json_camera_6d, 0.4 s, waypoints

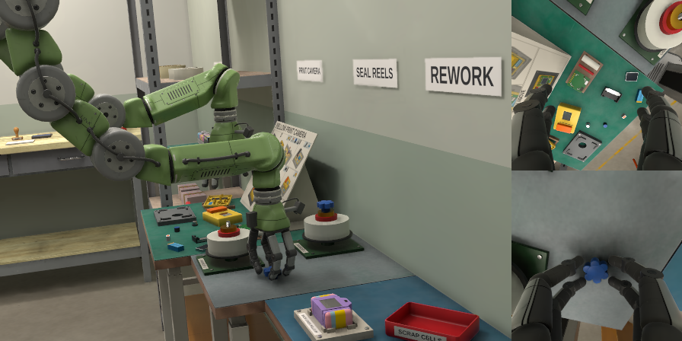R 36 213 1392, 7 98 18, 54 12 -84, 35, tips 19 -26 147, 18 25 147, -18 26 147, -18 -25 147. L -66 18 1693, 8 98 17, -69 18 -71, 126, tips 18 74 147, 18 -74 147, -18 -74 147, -18 74 147. Base. Camera 485, -8 -98 -18
{"right": {"position": [0.036, 0.213, 1.392], "rotation": [0.842, -0.153, 0.518, 0.536, 0.119, -0.836], "gripper": 0.035, "thumb": [0.019, -0.026, 0.147], "index": [0.018, 0.025, 0.147], "middle": [-0.018, 0.026, 0.147], "ring": [-0.018, -0.025, 0.147]}, "left": {"position": [-0.066, 0.018, 1.693], "rotation": [0.724, 0.064, -0.687, -0.686, 0.179, -0.706], "gripper": 0.126, "thumb": [0.018, 0.074, 0.147], "index": [0.018, -0.074, 0.147], "middle": [-0.018, -0.074, 0.147], "ring": [-0.018, 0.074, 0.147]}, "base": [0.000, 0.000, 0.000]}

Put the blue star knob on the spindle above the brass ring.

{"right": {"position": [0.036, 0.213, 1.392], "rotation": [0.841, -0.157, 0.518, 0.536, 0.118, -0.836], "gripper": 0.027, "thumb": [0.019, -0.021, 0.147], "index": [0.018, 0.021, 0.147], "middle": [-0.018, 0.022, 0.147], "ring": [-0.018, -0.021, 0.147]}, "left": {"position": [-0.066, 0.018, 1.693], "rotation": [0.724, 0.064, -0.687, -0.686, 0.179, -0.706], "gripper": 0.126, "thumb": [0.018, 0.074, 0.147], "index": [0.018, -0.074, 0.147], "middle": [-0.018, -0.074, 0.147], "ring": [-0.018, 0.074, 0.147]}, "base": [0.000, 0.000, 0.000]}
